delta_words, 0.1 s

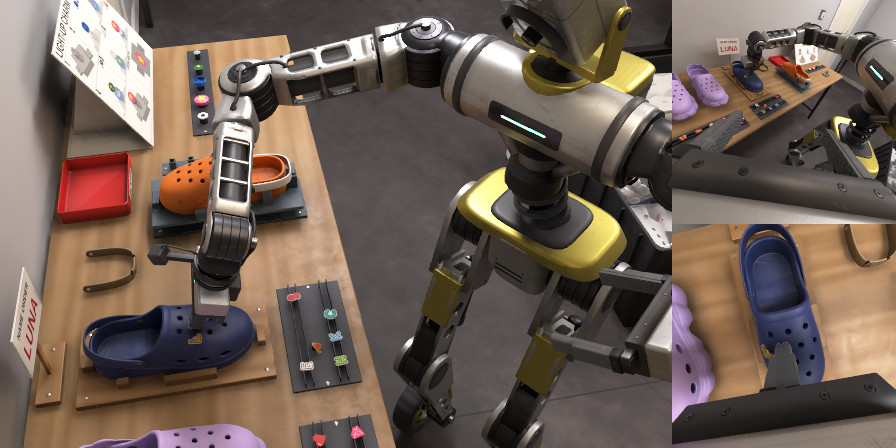R -233 924 709, -35 94 3, -15 -8 99, 0. L 287 665 522, -68 42 60, 64 -4 76, 110. Base. Camera 1830, -1 71 71, 100 1 0

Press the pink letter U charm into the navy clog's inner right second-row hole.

R left 4 down 12 away 1 tipaway 0 open 1 L left 2 near 1 tipaway 0 B500500500
